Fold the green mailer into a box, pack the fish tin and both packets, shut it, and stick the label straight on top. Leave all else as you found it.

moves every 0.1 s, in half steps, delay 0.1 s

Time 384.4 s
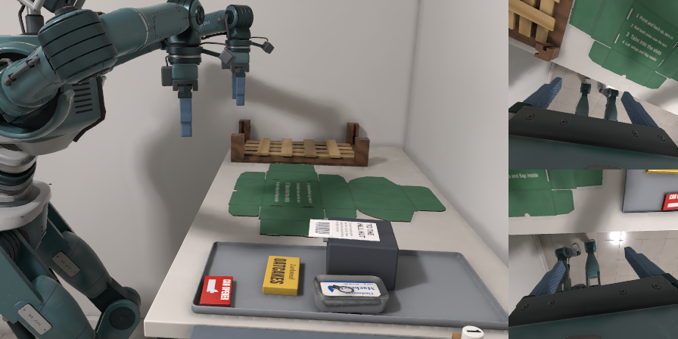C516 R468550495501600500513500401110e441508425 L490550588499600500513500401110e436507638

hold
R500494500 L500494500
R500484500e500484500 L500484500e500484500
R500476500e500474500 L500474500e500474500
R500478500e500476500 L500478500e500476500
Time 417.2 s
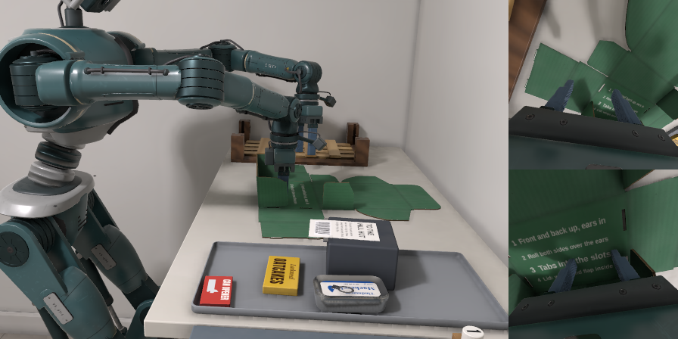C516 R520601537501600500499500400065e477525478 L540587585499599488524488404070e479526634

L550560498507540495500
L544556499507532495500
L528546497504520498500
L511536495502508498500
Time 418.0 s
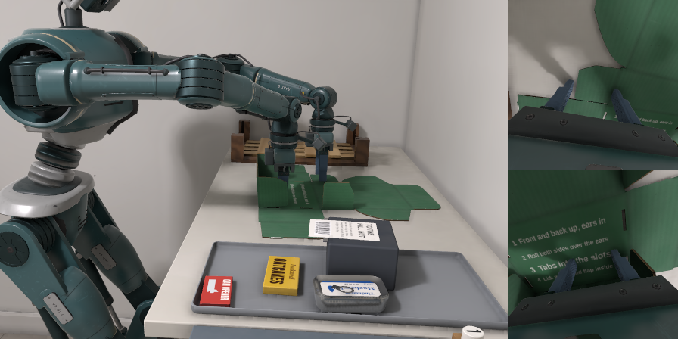C516 R520601537501600499499499400065e477525478 L548601581500600493500493400071e483533620

L503500490
L501496492
L501490490
L503484490
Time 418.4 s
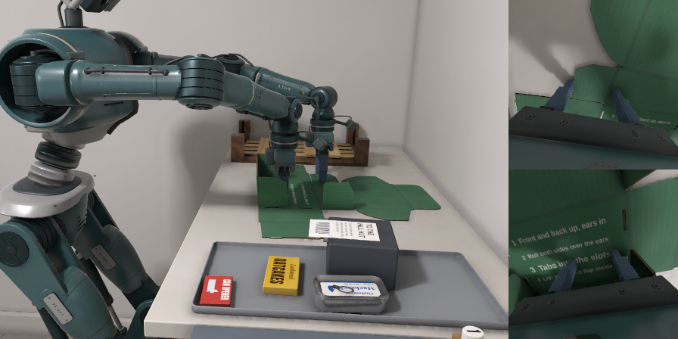C516 R520601537501600499500499400064e477526478 L548600581501600494500494400071e484532620

L502478488
L502476484
L502476480
L501478478
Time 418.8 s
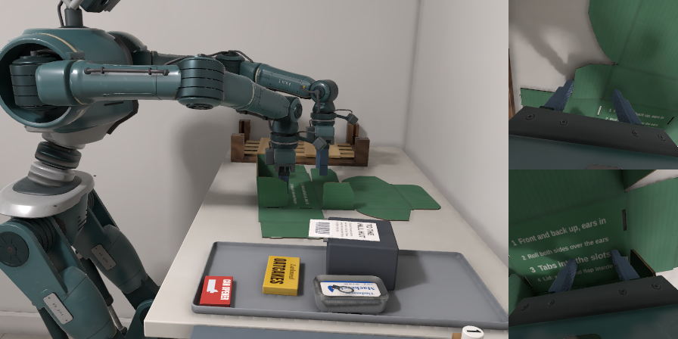C516 R520601537501600499500499400064e477526478 L548594580501600494500494400072e484530620

L502488482
hold
hold
R498522502500498500500 L501514510
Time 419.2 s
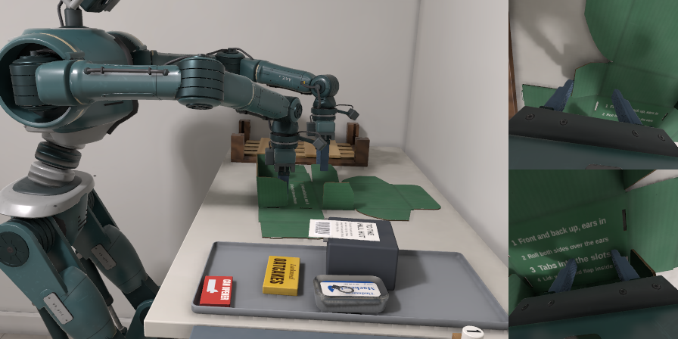C516 R520601537501600499500499400064e477526478 L548592579501600494500494400072e484529619

R500522500500500500500 L501526526
L501540522
L503542506
R500522500 L503526490
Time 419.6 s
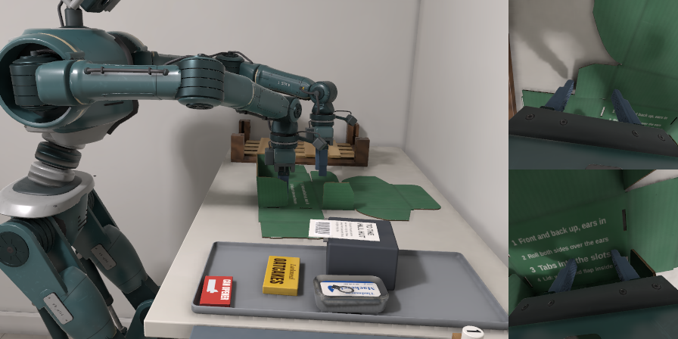C516 R520601537501600499500499400064e477525478 L548599582500600493499493400070e483532621

R498522502500498502500 L502506484498500500500
L502484484488500501500
L502468480476500501500
L501458476468500500500
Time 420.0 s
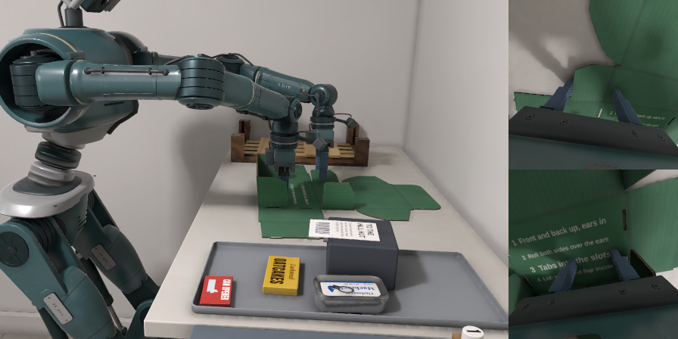C516 R520601537501600499500499400064e477526478 L548597580500599485500485401072e483532623

L503458471464502500500e490494530
L502460466460502501500
L502462464460500501487
L501470462460500501500
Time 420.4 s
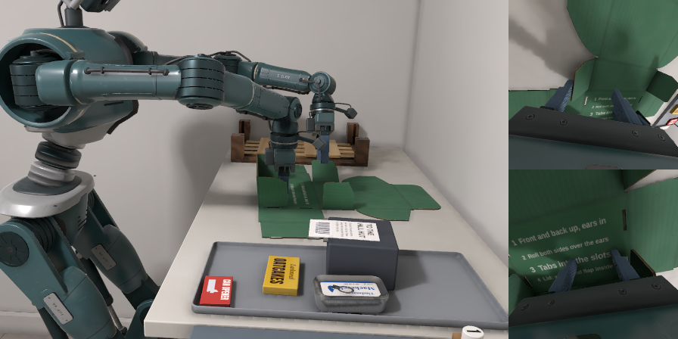C516 R520601537501600499500499400064e477525478 L548587574500591459500459409066e481532628

L502480455464500500480
L504498449474500501500
L503516447484500500500
L502534453
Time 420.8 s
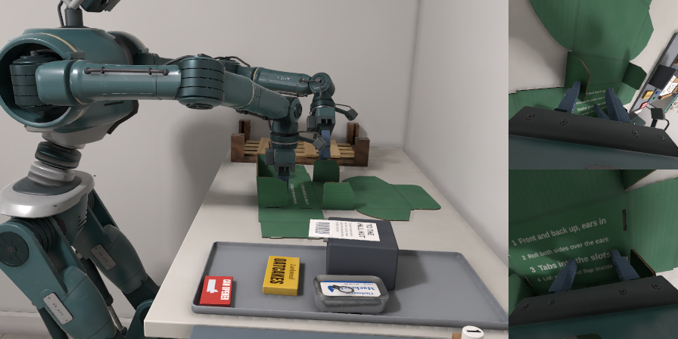C516 R520601537501600499500500400064e477525478 L548586564500581442499442419047e481537627

R500522500 L502544466
R500522500500500502500 L501544476
L502534484
L503522492
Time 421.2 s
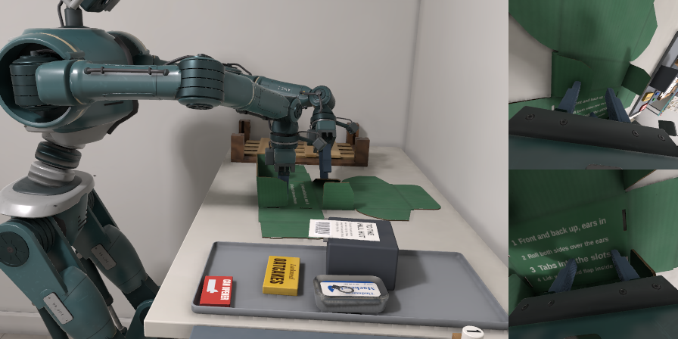C516 R520601537501600499500499400064e477526478 L548594558500581441499441419047e482541623

hold
hold
hold
R500522498
hold
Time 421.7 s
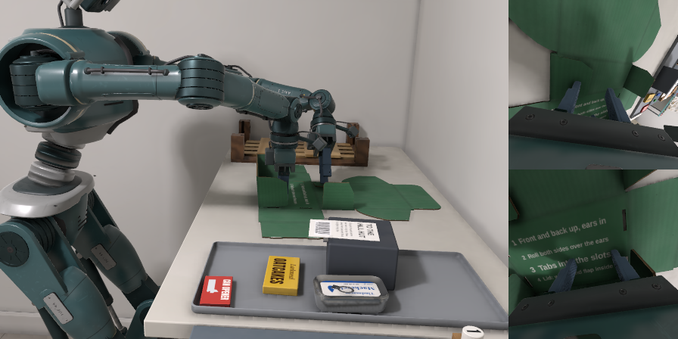C516 R520601537501600500500500400064e477526478 L548594557500581442499442419046e482541622

L504506500
hold
hold
L505476528510500501500
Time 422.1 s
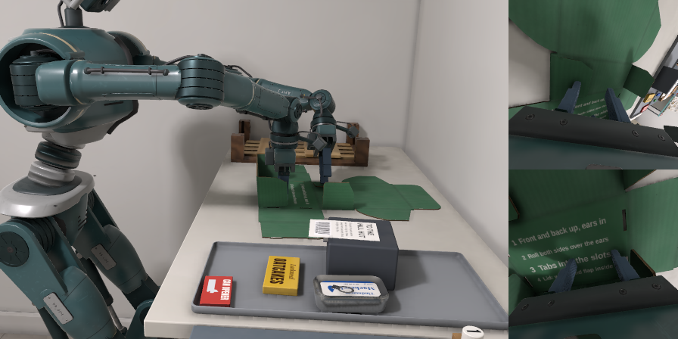C516 R520601537501600500500500400064e477526478 L548594557500581441499441419046e482541622

L505454554522500501494
L503462560534500500500
R500524498 L503488554542500501467
L505504544546500500500
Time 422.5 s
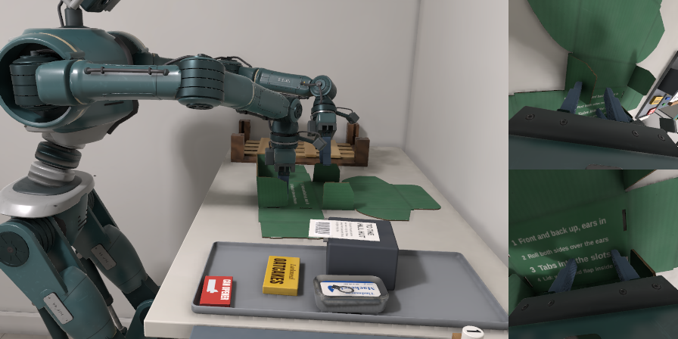C516 R520601537501600500500500400064e477526478 L548588568500591458499458409036e482532624

L508512535546500500500
L515516520548500500500
R500526498 L521518505544500501500
L516512498528500501500
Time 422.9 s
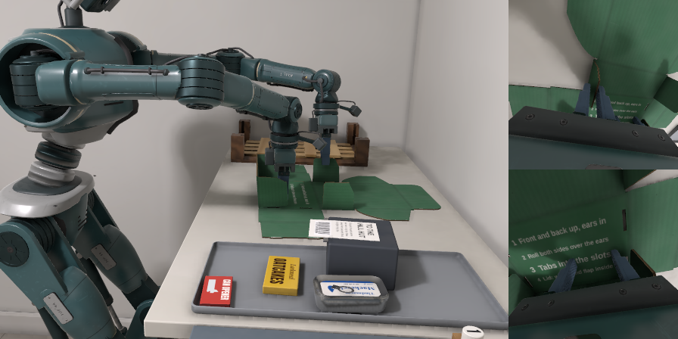C516 R520601537501600500500500400064e477526478 L550589574500600492500492400013e485528611

L508506499
L504504501502500500500
hold
L502504498500500500496
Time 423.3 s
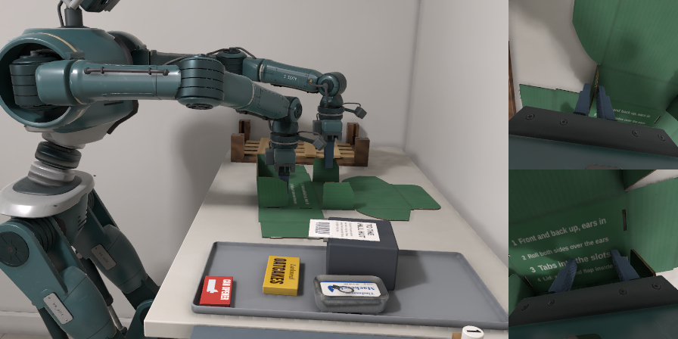C516 R520601537501600500500500400064e477526478 L551590574500600500500500400013e486528608

L502502500
L502500502500500500497
L500500500
L498498500500500500497
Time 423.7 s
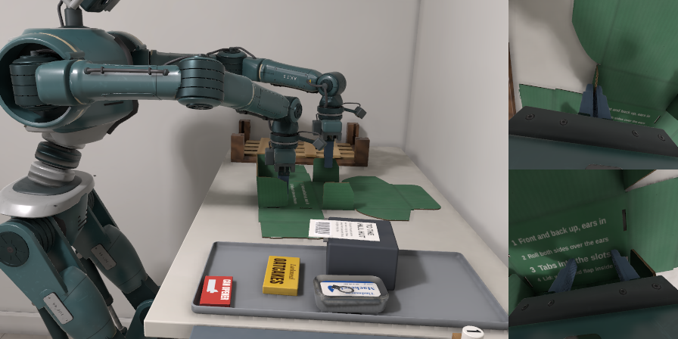C516 R520601537501600500500500400064e477526478 L551590574501600500500500400003e486528609

L486492500500500498500
L474484501499500494500
L468480498500502482504e483462573
R502526498500504500500e500504504 L463480497499502472500e478460579
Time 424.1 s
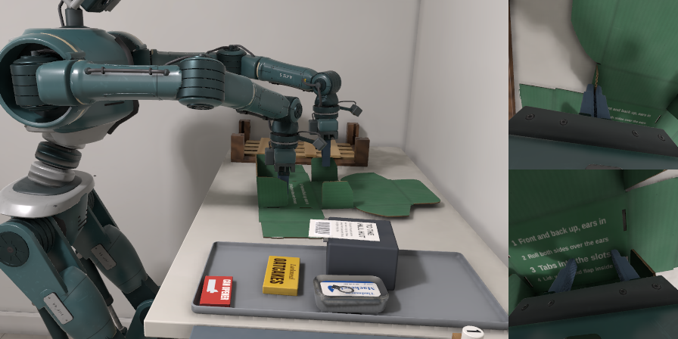C516 R520601537500600500501500400064e477526478 L548589574508600501501501400002e484524620

L461486495498502464504
L461490495499502458500
L457496493497504462500
L455504492497504472500
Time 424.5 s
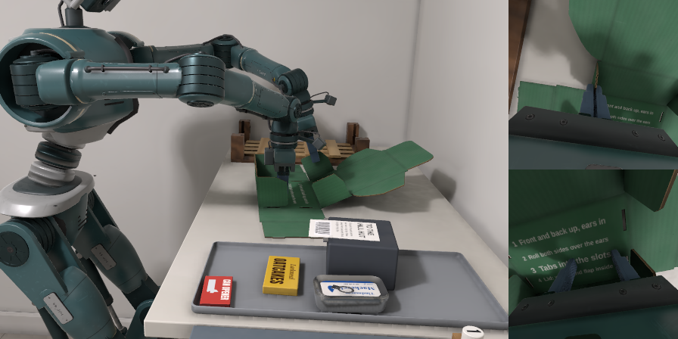C516 R520601537500600500501500400065e477524478 L541587575539592502502501400002e478518635

L450512490
L450522490499504510504
L455530492499506526500
L459538491498506536500
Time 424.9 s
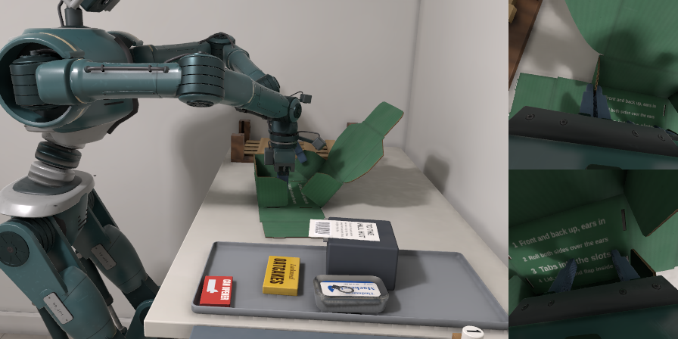C516 R520601537501600500501500400065e477525479 L533588575546589501502501400003e476518638

L475542491498504536504
L497542490500504530500
L511548493499506522500
L512558497498504514500
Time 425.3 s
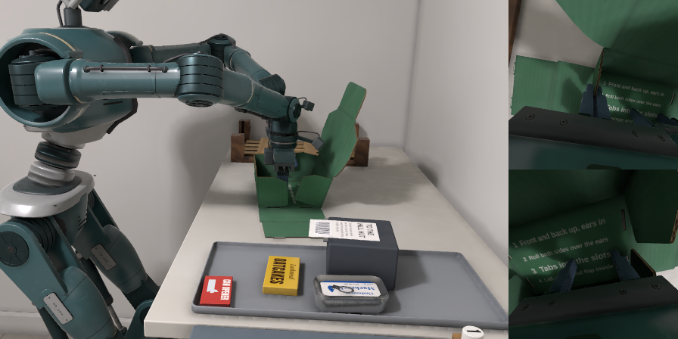C516 R520601537501600500500500400065e477525479 L529592574527596501502501400003e478521635

L508564497
L506568497
L506562499
hold
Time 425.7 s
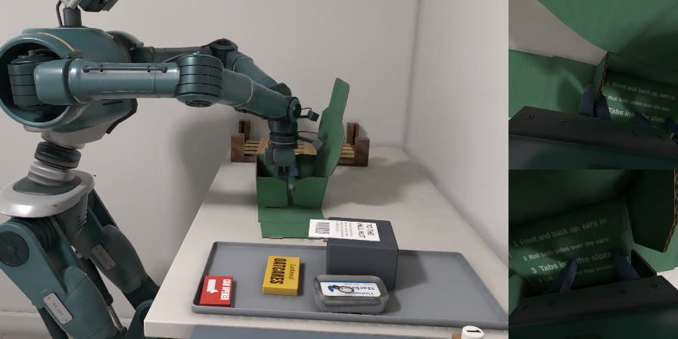C516 R520601537501600500499500400064e477525479 L530599574525597501501501400003e479524633

L506532499499502506500
hold
R500526498500500502475 L506526499499502506490
R500500498 L506518499499502508500
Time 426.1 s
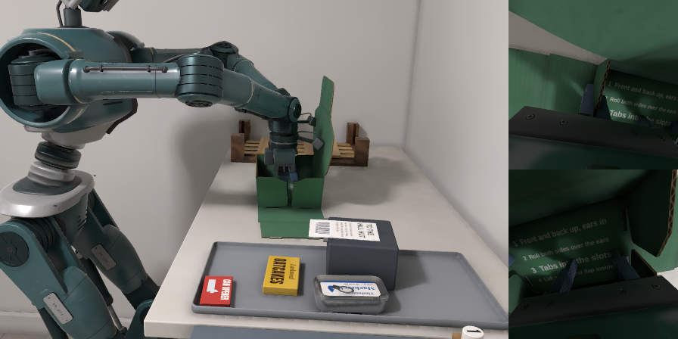C516 R520601537501600500499500400064e477525479 L530600574525597501500501400003e479525633

R500458498 L504504501498502516500
R504416498 L500500502498500516500
R502398500500498500460
R503408492504498500460
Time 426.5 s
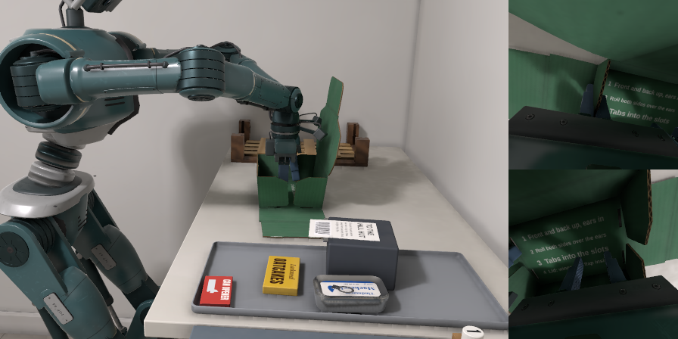C516 R520589536501600500499500400035e476517476 L530599574517599500500500400002e480525632

R507424475510500497500 L498504500
R512448448517502494500
R517468425525502489500
R519480413529502486500
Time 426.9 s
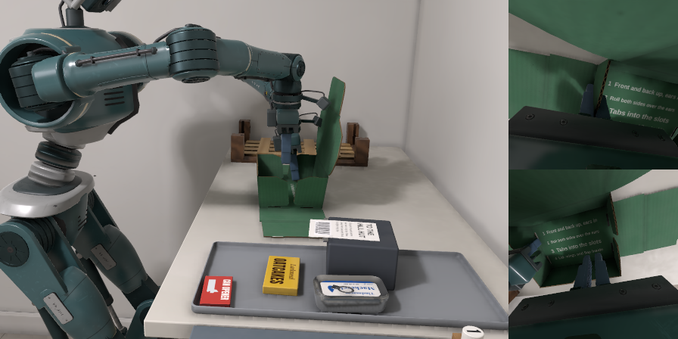C516 R522574529504600509499509400000e472512461 L530599574517599500500500400002e479524632

R521484411529504488500
R521484411529504488500e448518404
R521486411531502486500e442520410
R515486407533502490500
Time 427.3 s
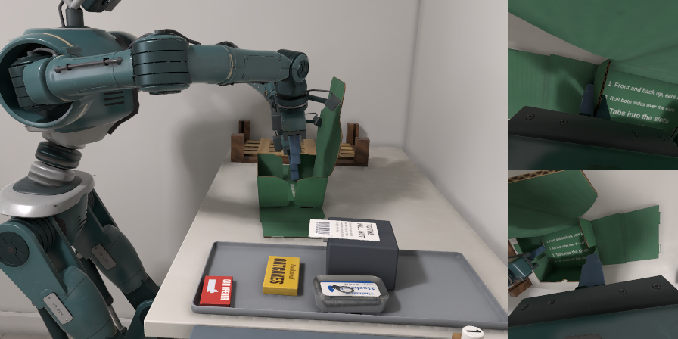C516 R526570509514594530499531405000e461516440 L530599574517599500500500400002e479524632

R506490404534502496500
R502492401534500498500 L500504500490500499500
R502492399536500500500 L500504502474500501500
R500508419530500500500 L500504504462500501500
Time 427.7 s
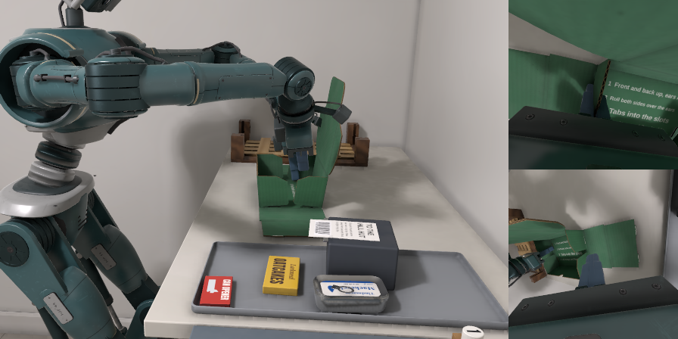C516 R528568488518583553500554416000e448525426 L530599574517598495500495400002e478526636

R500534450518500500500 L500504504456500501500
R501552488508500501500 L500504504466500500500
R502556516
R501548540
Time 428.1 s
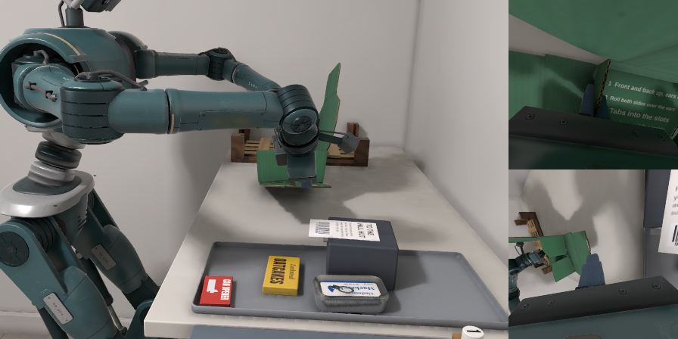C516 R528577480518575563499564423000e446531424 L530599574517594470499469405002e472530645

R499538555500500500500e516508512
R499516557e516500512 L500504498506498501500
R500494548e513494510 L500504498516498502500
R501480540e515484510 L500504498524500501500
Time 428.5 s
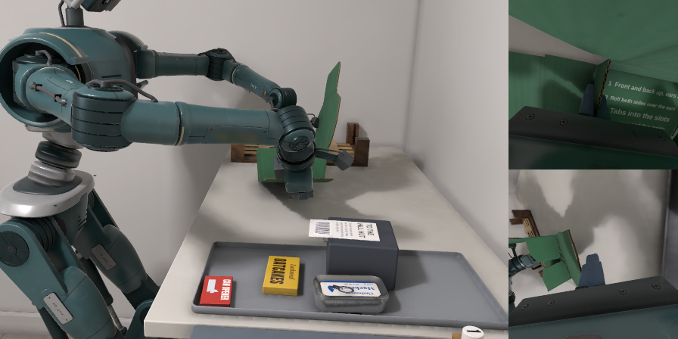C516 R528581491518575563499564424000e449532427 L530599574517595474500473404002e474529643

R501474538498500500500e513482510 L500506498528502501500e523476459
R501468540496500499500 L500506498528502501500
R501468540494500501500 L500506498528500501500
R501472542492500501500 L500506498522500499500
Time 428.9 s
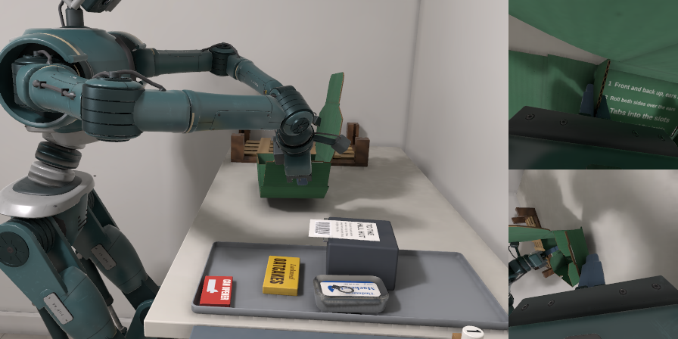C516 R528575499518577562500563422000e452528429 L530599574517598492500492400002e478524635

R502474546490500499500
R500480550488500499500
R500484550484500500500
R500486552480500500500
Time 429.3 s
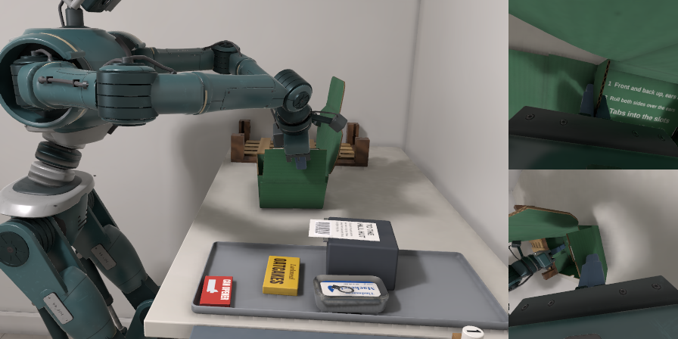C516 R528570509518582555500556417000e458522435 L530599574517599499500499400002e479524633

R500490552478500501540
R502502546468500502540 L500510502504500498500
R502518532456500501540e539454572 L500518502503500490500
R501530524456500499540e538460576 L498520500501500490500
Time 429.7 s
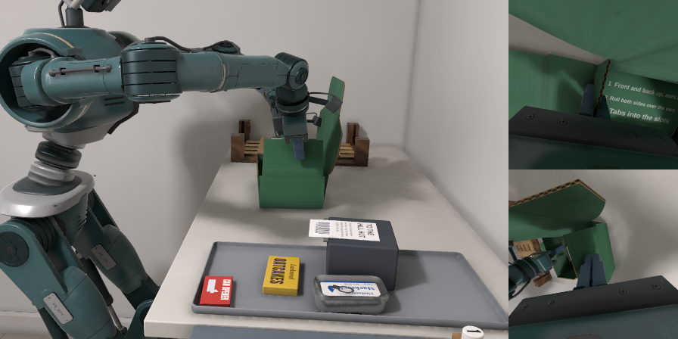C516 R528569519517591536499537407011e466514448 L530600574519598500500500400002e479523633

R501540522462500501540
R502548520476500501535
R502548514
R501536510498498500500
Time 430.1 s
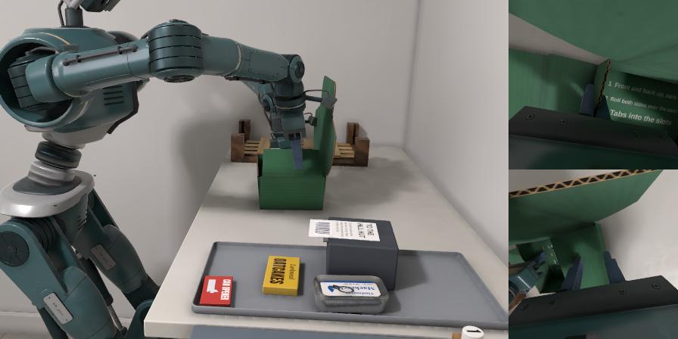C516 R528577524518597514499514401046e471512459 L530600574525597500500500400002e479523633

hold
hold
hold
hold
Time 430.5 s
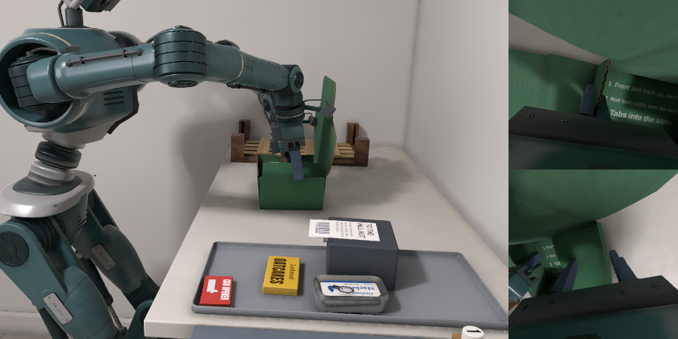C516 R528580525518597514500514401059e471513459 L530600574524597500500500400002e479523633

R493512507506502497495
R486520514509502495491
R487524512499502490500
R495528507484502484497
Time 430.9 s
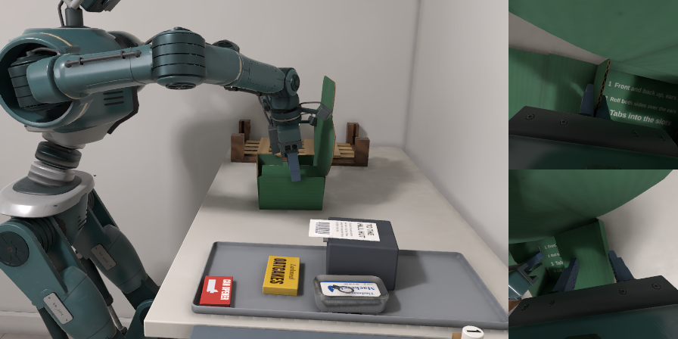C516 R526583526523596516499516401051e471514457 L530600574524597501500501400002e479523633

R501536506477502479500
R503540506479502474496
R504544503487500473500
R506546503493498477500
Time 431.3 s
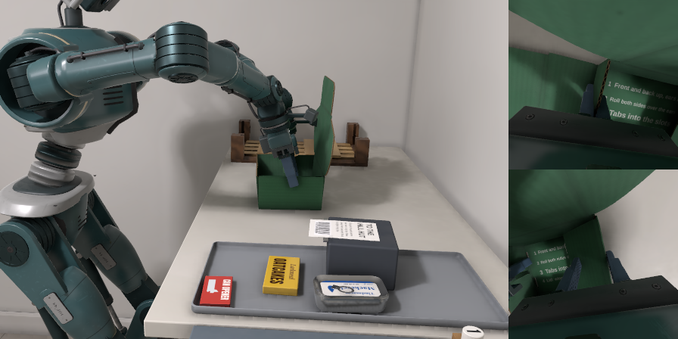C516 R526588526541591500499501400046e472511463 L530600574524597501500501400002e479523633

R504546503498498482500
R504540501500500486494 L498514500
R504528500 L500512500499502506500
R502516500502500500483e500502500 L500510498499502508500
